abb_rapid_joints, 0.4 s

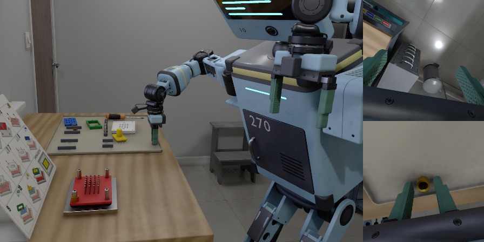R joints 88 108 -89 125 -96 68 35, 259 -518 23, -1 1 -100, -31 -95 0, 33. L joints 10 128 43 122 -45 89 -129, 331 277 338, 0 0 -100, 0 100 0, 110. Torso joints 442. Base. Camera 864 727 491, -49 -83 -26, -87 50 5
T_ROB_R: MoveAbsJ [88.4,108.4,-88.8,125.0,-96.0,68.4,35.4], vmax, fine, tool0;
T_ROB_R: g_MoveTo 32.6;
T_ROB_L: MoveAbsJ [10.3,128.0,42.7,122.5,-45.2,89.3,-129.2], vmax, fine, tool0;
T_ROB_L: g_MoveTo 110.0;
Set_torso [442.0];
Set_base [0.0,0.0,0.0];

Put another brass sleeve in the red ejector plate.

T_ROB_R: MoveAbsJ [88.1,108.2,-89.2,124.8,-96.4,67.8,35.6], vmax, fine, tool0;
Set_base [0.1,0.0,0.0];
